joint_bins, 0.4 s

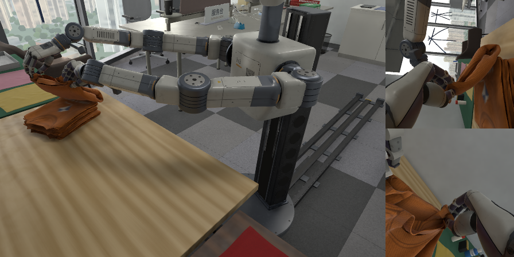R joints 94 32 -74 33 97 -42 -43, 854 -360 995, 50 -8 -86, 77 50 40, 1, tips 13 43 122, 21 59 125, 3 61 126, -13 54 122, -28 55 109. L joints 90 -13 -79 29 131 -36 -101, 731 -250 977, 65 -45 -61, 31 89 -33, 0, tips 17 -44 122, 25 -58 126, 3 -58 125, -12 -51 122, -28 -53 109. Torso joints 537. Base. Camera 683 783 1387, -33 -77 -55, -92 40 0

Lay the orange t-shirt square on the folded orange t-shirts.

129 120 128 119 125 133 128 0 128 128 128 128 128 128 128 128 128 128 128 128 128 128 128 129 126 132 117 129 124 128 0 128 128 128 128 128 128 128 128 128 128 128 128 128 128 128 128 128 128 128
